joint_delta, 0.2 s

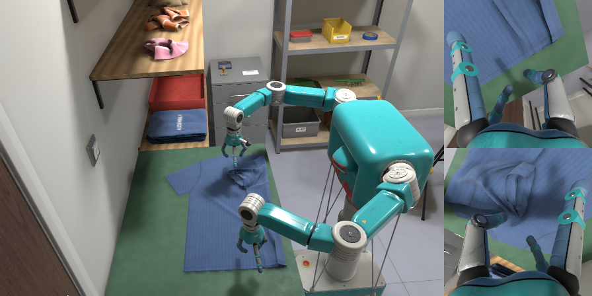R joints 89 39 -73 69 93 -91 48, 567 -172 141, 1 1 -100, 100 -1 1, 49, tips 0 -31 123, 93 0 112, 0 31 123, -96 0 108. L joints 73 57 -59 77 -94 95 -136, 547 330 114, -1 -1 -100, -98 -18 1, 29, tips 0 21 123, 92 0 112, 0 -21 123, -95 0 109. Torso joints 429. Base. Camera 650 1042 1112, -2 -80 -61, -100 6 -4

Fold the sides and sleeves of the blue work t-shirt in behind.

R495487493532500510547503t500499500i503500497m500502500r500500500 L500500500500500500500501t500501500i503500497m500500500r499500499
